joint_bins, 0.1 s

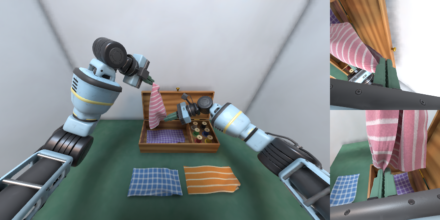R joints 80 24 -62 68 118 -59 -71, 587 -8 210, 1 90 -43, 100 2 7, 2. L joints 84 9 -27 92 43 -96 99, 623 63 403, 59 -44 -67, 55 -39 74, 2. Torso joints 475. Base. Head 0 38. Camera 152 0 608, 79 0 -62, 0 -100 0

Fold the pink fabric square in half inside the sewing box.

135 134 119 134 125 133 134 0 127 128 127 128 126 127 130 0 128 128 128 128 128 128
